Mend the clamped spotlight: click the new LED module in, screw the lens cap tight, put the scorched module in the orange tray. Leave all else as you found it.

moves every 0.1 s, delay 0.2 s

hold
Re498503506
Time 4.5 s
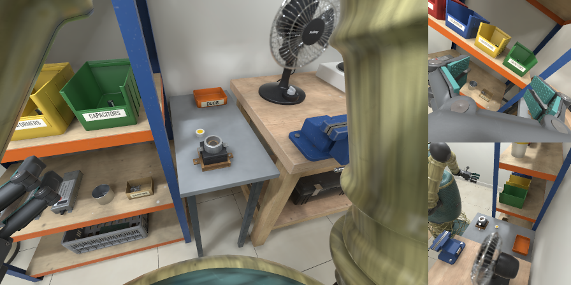C542 R427551283459522588586478546112e517460294

Re494509516
Re493511519
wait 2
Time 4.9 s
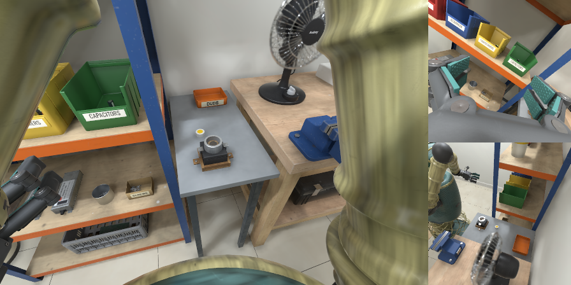C542 R427552283459522588586478546112e515463300

hold
B496500500
B484500500
B469500500
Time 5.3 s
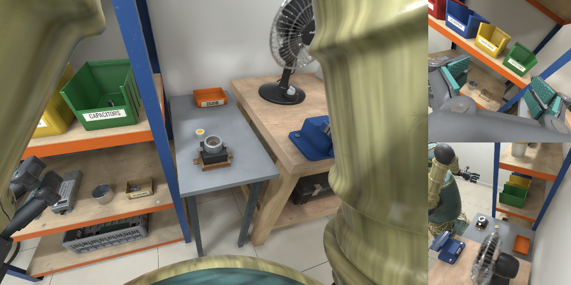C542 R427552283459522588586478546112e515464300

B457500500
B450500500
B449500500
B456500500
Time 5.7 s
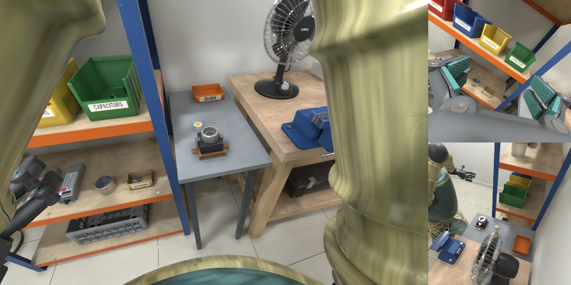C542 R427552283459522588586478546112e514464303

B467500500
B482500500
hold
hold
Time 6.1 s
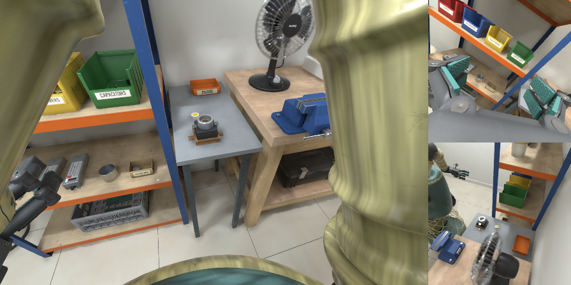C542 R427551283459521589586478546112e514464301

hold
hold
hold
hold
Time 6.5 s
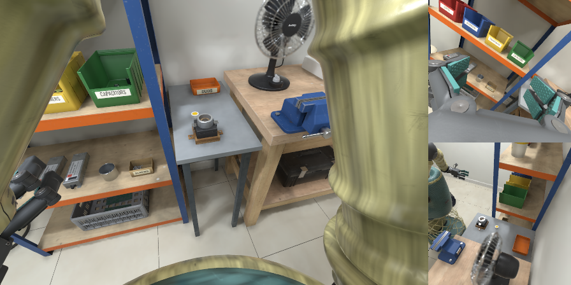C542 R427552283459522588586478546112e514464300

hold
hold
R501493502500500500462
R504486506498500501500
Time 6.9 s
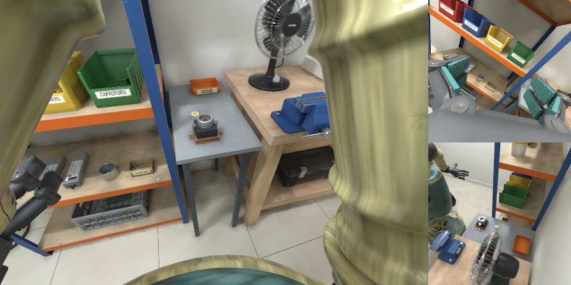C542 R427552283459522588586478546112e514464300

R511484517494501502500
R518486529490502503500
R524492538485504505500
R527499541480505506500
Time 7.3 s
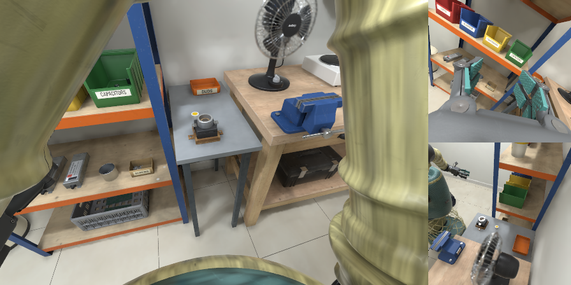C542 R431546290459528587587484546074e528465310

R527505542478507506500
R527508542478508506500
R526509542478509506500
R527510542479510505500e554541537
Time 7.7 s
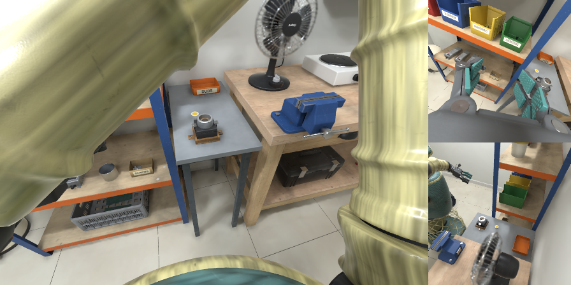C542 R443547309464551578592507539074e554478332

R527512542479511504500e551542532
R526513541479511504500e549540525
R526513541480512503500e545538519
R527514541480513502500e541537515
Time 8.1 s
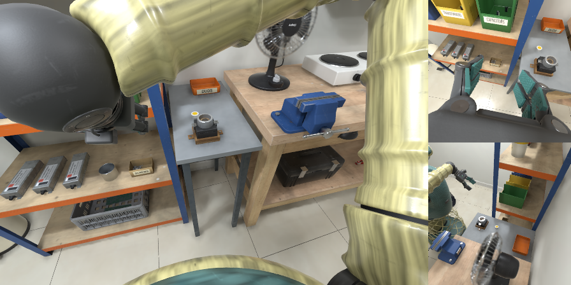C542 R455552327470572563595523519074e578496346

R526514540481514501500e536534512
R526514540481515501500e532532509
R526514540481515500500e528529506
R526515541482515499500e524527505
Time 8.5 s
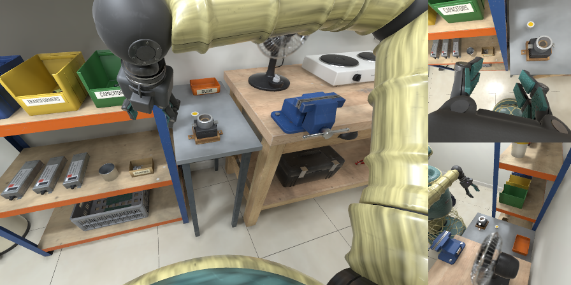C542 R467559345479588544596527490074e594512352

R526515540483516497500e519524505
R525516540483516496500
R525517540483516496500
R525518538484516495500
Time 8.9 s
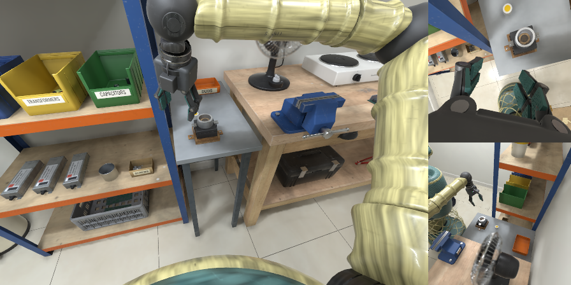C542 R479566364490597521591517461074e604523354

R523518535488514495500
R519518530492510496500e505515504
R514516523495506497500
R510514516
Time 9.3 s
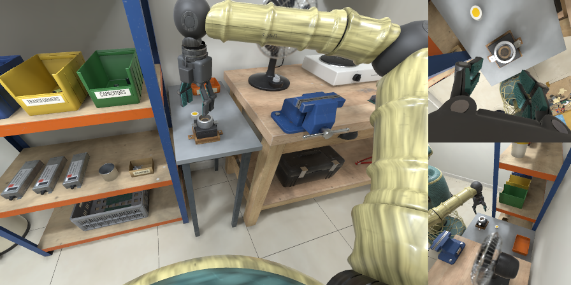C542 R488573378498600503582503443074e606528355

R504510508
R501506502500500500500
R500503500
hold
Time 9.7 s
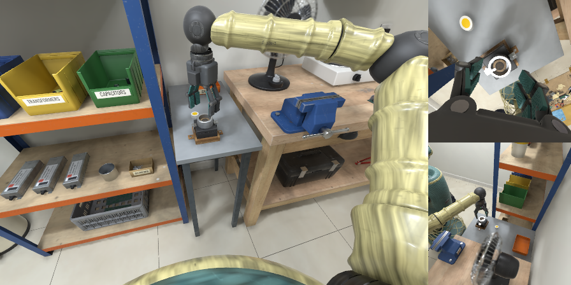C542 R492579384500600500580500440074e608533357

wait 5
R499499499
hold
hold
hold
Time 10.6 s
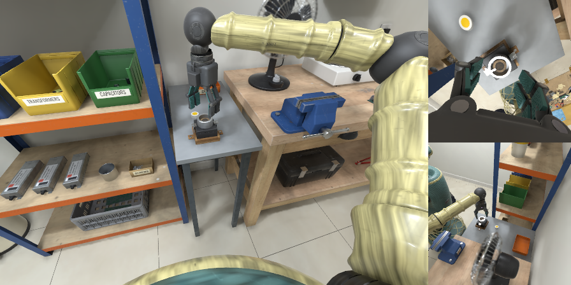C542 R492579383500600500580500440074e608533357

Re500495498
Re500483493
Re499476490
Re498475489
R500500500e498475489
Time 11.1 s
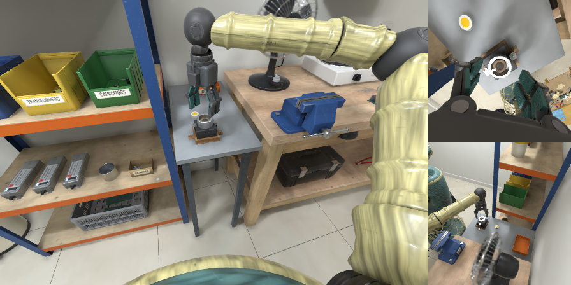C542 R492579383500600499580500440074e608527354

Re497474488
Re496474487
Re495475487
Re494474487
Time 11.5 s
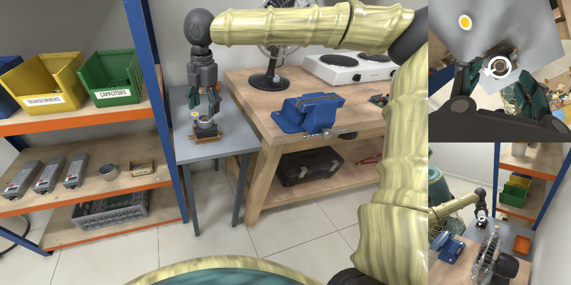C542 R492579383500600500580500440074e606515349

Re493474487
Re492475486
Re491476486
hold
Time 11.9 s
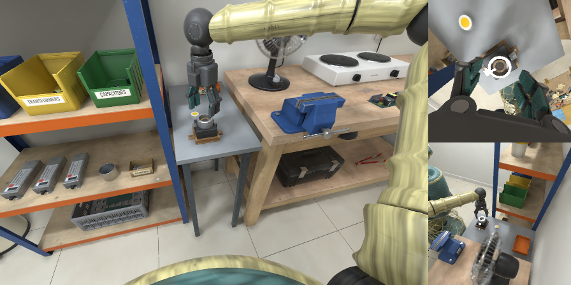C542 R492579383500600499580500440074e603504343

hold
hold
hold
hold
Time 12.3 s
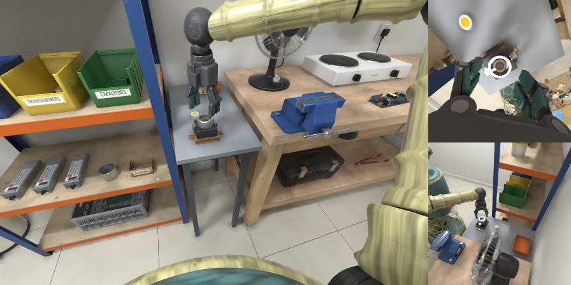C542 R492579383500600500580500440074e602501341

R500509501
R501519502
R501524502
R500523500
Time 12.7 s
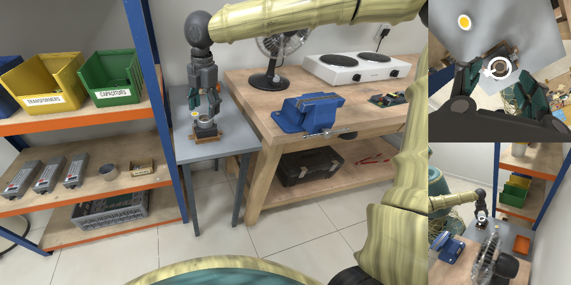C542 R492583384500600500580500440074e602502342

R499518499
R499512500
R500506500
hold
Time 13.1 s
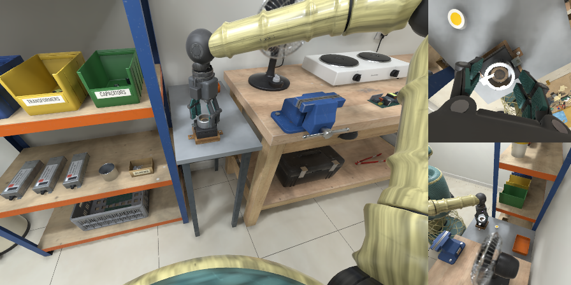C542 R492591384500600500580500440074e601504344

R500500499
hold
R500500500500500500460
R500500500500500500460
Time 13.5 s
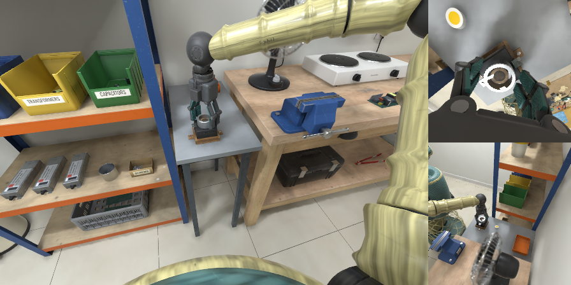C542 R492592384500600500580500440074e602505344

R500500500500500500460
R499500500500500500460
R500500499500497500490
R500500499500478499490
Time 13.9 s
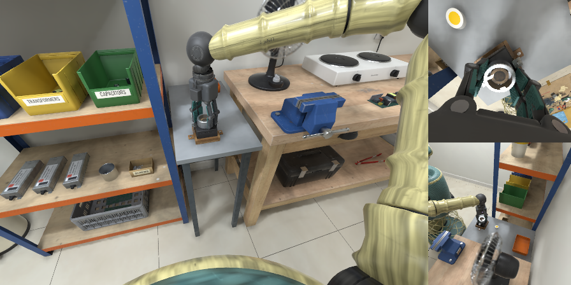C542 R492592384500600500580500440055e602505344

R499500499500456499490
R499500500500447500500
R499500500500447500500
R499500500500448500500e508520509
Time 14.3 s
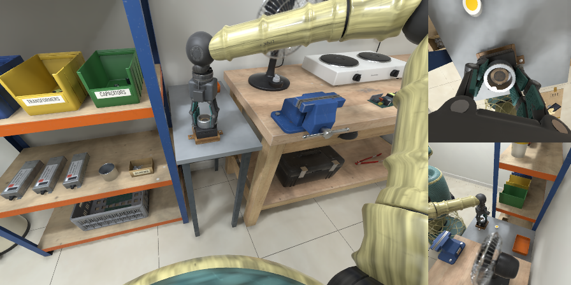C542 R492592384500600500599500489055e603510347

R499500500500448500500
R499500500500448500500
R499500499500448499500
R499500499500448499500e503517508
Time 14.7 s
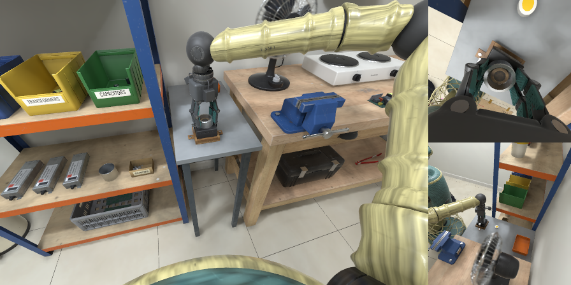C542 R492592384500600500577500563055e606518350

R498500499500447500500
R498499499500448500500
R498499499500448500500
R498499499500448500500
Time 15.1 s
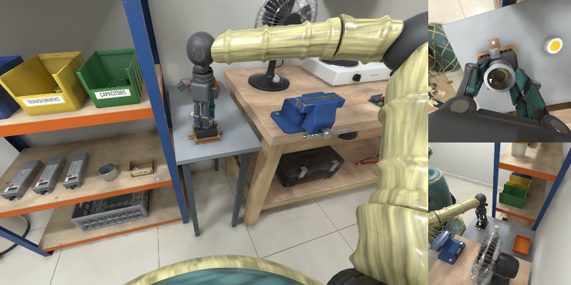C542 R492592384500600500510500599055e607524353

R498499499500448500500e502516506
R498499499500448500500
R498499499500448500500
R498499498500448500500
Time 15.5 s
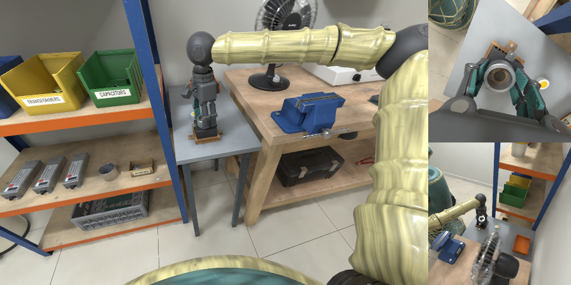C542 R492592384500600500436500577055e608531355

R498499498500448500500
R499499498500448500500e501515505
R499499498500448500500
R499499498500448500500
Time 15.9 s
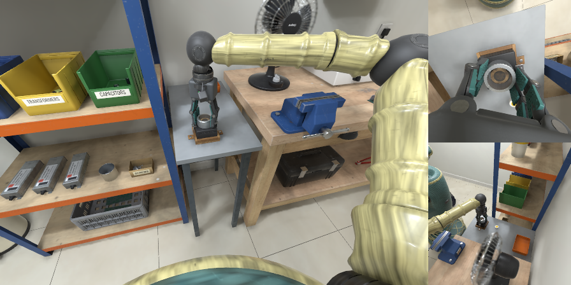C542 R492592384500600500400500509055e609536357

R499499498500448500500
R499499498500448499500
R499499498500448499500e499511504
R499499499500451500500
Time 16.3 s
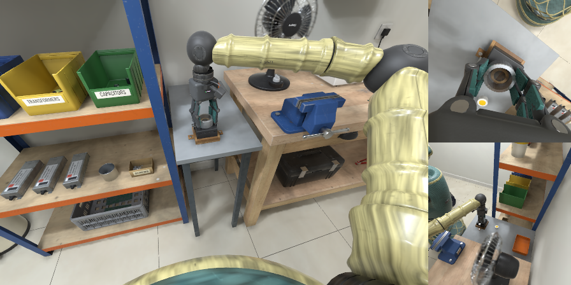C542 R492592384500600500424500435055e609540359

R499499499500468500500
hold
R499499499501498500500
hold
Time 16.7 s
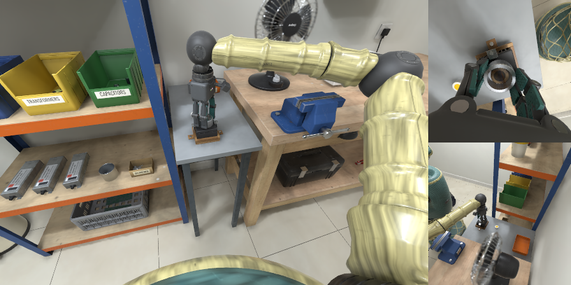C542 R492592384500600499462499407055e609543360

hold
R499499499500500500514
hold
hold
hold
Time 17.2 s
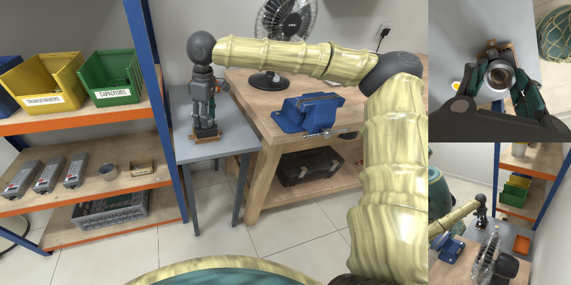C542 R492592384500600499463499407068e609543360

R500500500501502500500
R500500500500519500500
R500500499500539500500e500494498
R500499499500548500500
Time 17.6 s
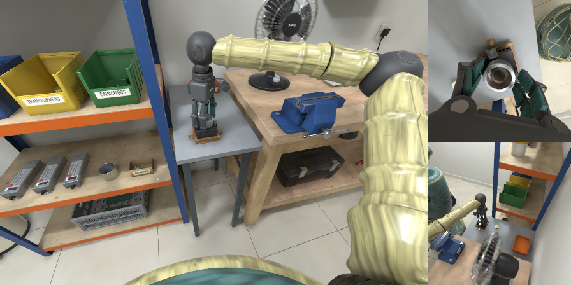C542 R492592384500600500452500412069e609542359

R500500500500550500500
R500500500500550500500
R499499500500550500500e499492498
R499499500500550500500
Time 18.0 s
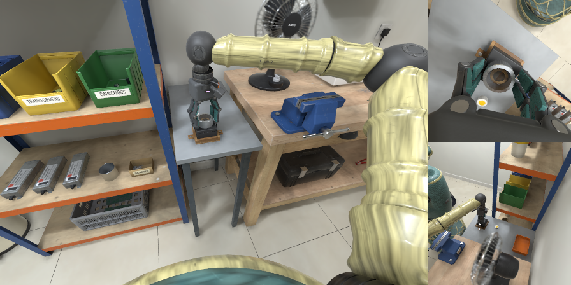C542 R492592384500600500405500469069e609538358

R500500500500550500500
R500500499500550500500
R500499499500551501500
R500500500500552501500e500490496
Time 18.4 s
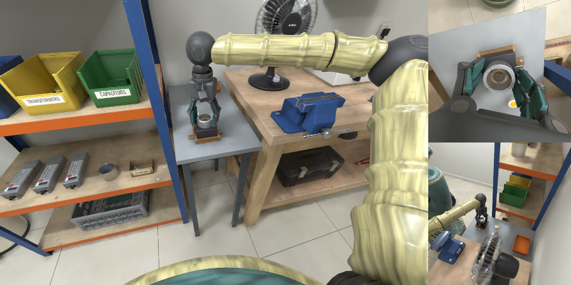C542 R492592384500600500410500544069e608533356

R500499500500552500500
R499500500500552500500
R499500500500553500500
R500499499500553500500e498488495
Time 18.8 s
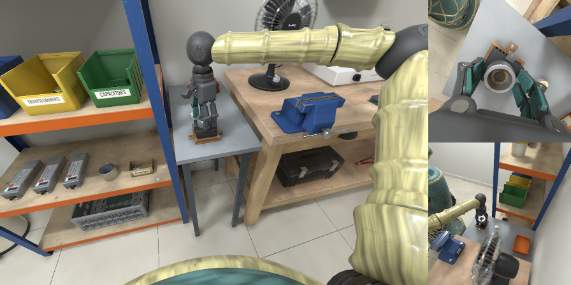C542 R492592384500600500469500595069e608527354

R500499500500551500500
R500500500500551500500
R500499500501552500500
R500499499501552500500e497486494
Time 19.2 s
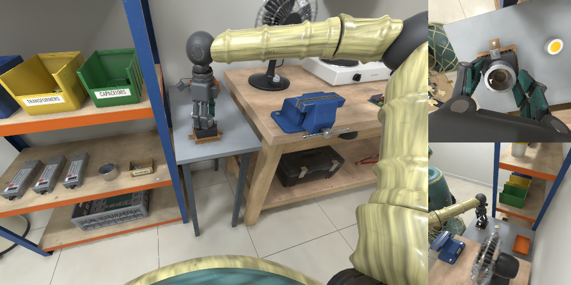C542 R492592384500600500547500588069e607521352

R499499500500552500500
R500500500500552500500
R500500499500552500500
R500499499500552500500
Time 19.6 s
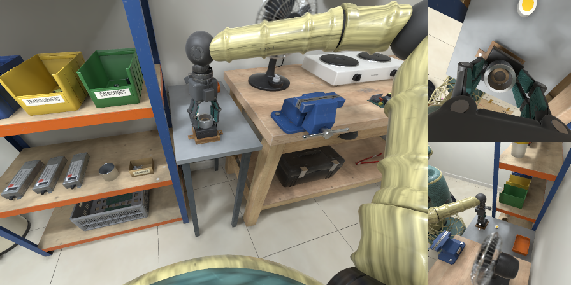C542 R492592384500600500596500528069e605514349

R499500500500552500500e494483492
R499500500501553500500
R500499500501552500500
R500499500500552500500
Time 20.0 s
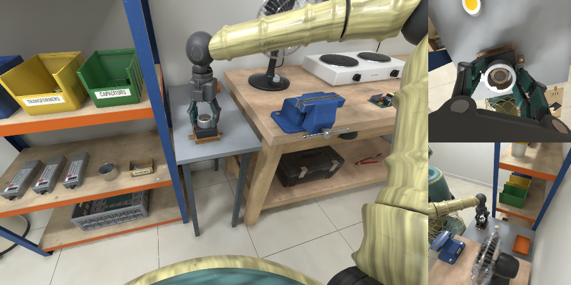C542 R492592384500600500587500450069e602506345

R500500500500553500500e490480490
R500500500500552500500
R500499499500552500500
R500499499500540500500
